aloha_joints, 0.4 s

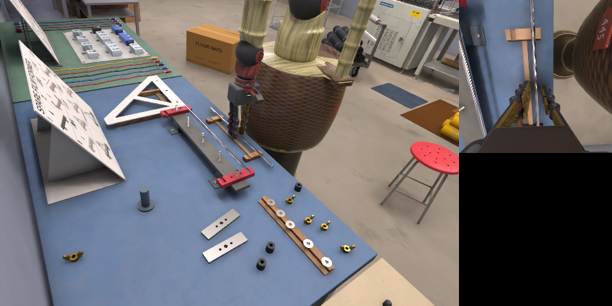R joints -27 7 53 119 2 1 104, 294 133 31, -1 0 -100, -98 -18 1, 25. Torso joints 314. Base. Camera 702 879 605, -36 -69 -63, -92 38 11
[-0.464, 0.127, 0.923, 2.072, 0.029, 0.022, 1.821, 0.19, 0.314, 0.000, 0.000, 0.000]

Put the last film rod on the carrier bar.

[-0.465, 0.102, 0.962, 2.054, 0.055, 0.018, 1.796, 0.00, 0.314, 0.000, 0.000, 0.000]
